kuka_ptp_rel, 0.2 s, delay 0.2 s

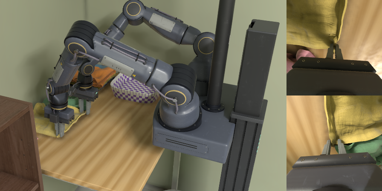R joints -10 75 16 73 -51 48 -37, 541 8 20, 5 0 -100, 100 2 5, 23. L joints 9 60 6 86 -45 37 -59, 541 207 20, 5 0 -100, -100 -2 -5, 6. Torso joints 552. Base. Camera -210 1222 866, 32 -82 -48, -93 -38 3

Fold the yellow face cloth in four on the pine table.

R: PTP_REL {A1 -0.49, A2 -1.43, A3 -0.17, A4 1.55, A5 -0.20, A6 -0.56, A7 0.98}
R: GRIP(31.6)
L: PTP_REL {A1 0.06, A2 -0.13, A3 -0.05, A4 0.22, A5 -0.04, A6 -0.12, A7 0.01}
L: GRIP(7.0)
